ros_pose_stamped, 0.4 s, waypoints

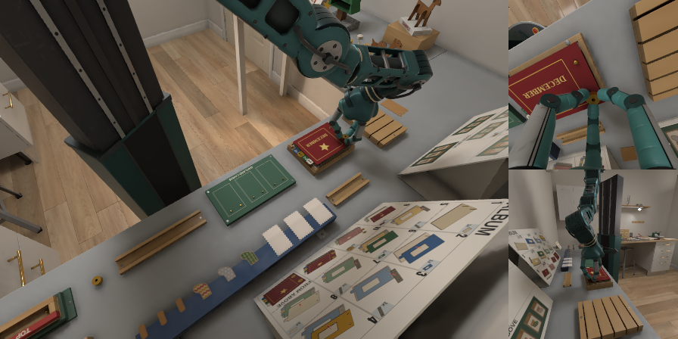R 365 336 58, 0 0 -100, 99 15 0, 15, tips 0 -16 152, 14 8 153, -14 8 153. Base. Camera 367 -233 607, -28 50 -82, 88 47 -1
pose: {position: {x: 0.3648, y: 0.3362, z: 0.0584}, orientation: {x: -0.654, y: -0.757, z: 0.001, w: 0.001}}
gripper: {position: 0.0152}
thumb: {thumb_x: 0.0000, thumb_y: -0.0158, thumb_z: 0.1525}
index: {index_x: 0.0139, index_y: 0.0080, index_z: 0.1527}
middle: {middle_x: -0.0137, middle_y: 0.0079, middle_z: 0.1529}
base: {forward: 0.0000, left: 0.0000, turn_left: 0.000}

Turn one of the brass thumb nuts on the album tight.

pose: {position: {x: 0.3650, y: 0.3371, z: 0.0581}, orientation: {x: -0.734, y: -0.680, z: 0.000, w: 0.000}}
gripper: {position: 0.0002}
thumb: {thumb_x: 0.0000, thumb_y: -0.0079, thumb_z: 0.1492}
index: {index_x: 0.0041, index_y: 0.0024, index_z: 0.1473}
middle: {middle_x: -0.0038, middle_y: 0.0022, middle_z: 0.1476}
base: {forward: -0.0007, left: 0.0000, turn_left: 0.000}
